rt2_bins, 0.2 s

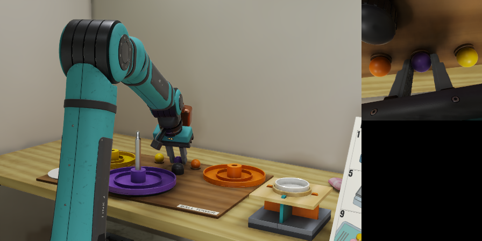R 676 485 30, 40 27 -87, -55 84 0, 29. Camera -343 -861 507, 59 78 -21, 80 -61 1

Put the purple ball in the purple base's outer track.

0 128 127 132 128 128 128 193
